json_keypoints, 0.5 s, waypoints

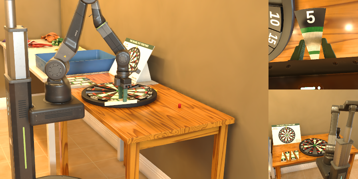R 348 -229 80, 0 0 -100, 2 -100 0, 40. Base. Camera -535 -2010 700, 45 85 -28, 88 -47 2
{"arm": {"points": [348.2, -228.9, 199.9, 347.3, -199.0, 79.8, 348.8, -259.1, 79.9]}, "base": [0.0, 0.0, 0.000]}

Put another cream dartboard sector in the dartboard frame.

{"arm": {"points": [469.2, -69.7, 212.4, 464.9, -44.8, 92.5, 473.5, -94.3, 92.4]}, "base": [-0.2, 0.0, 0.000]}
